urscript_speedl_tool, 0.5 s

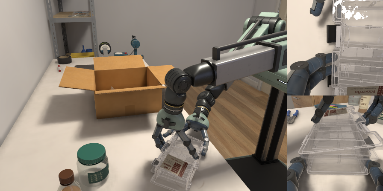R 162 501 671, -43 37 -82, -90 -8 43, 113, tips 0 -56 151, 12 92 137, -12 56 150. L 72 468 618, -10 99 6, 88 12 -47, 89, tips 0 103 128, 12 -4 143, -12 -3 143. Camera 528, 0 41 91, 100 0 0

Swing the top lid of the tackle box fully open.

speedl(in_tool([0.000, -0.001, 0.000, 0.00, 0.00, 0.00]), a=5) # right
rq_move(56) # right
set_thumb([0.000, 0.000, 0.000]) # right
set_index([0.000, 0.000, 0.000]) # right
set_middle([0.000, 0.000, 0.000]) # right
speedl(in_tool([-0.001, 0.000, -0.015, 0.15, 0.00, -0.01]), a=5) # left
rq_move(99) # left
set_thumb([0.000, -0.001, 0.001]) # left
set_index([0.000, -0.035, 0.016]) # left
set_middle([0.000, -0.022, 0.013]) # left
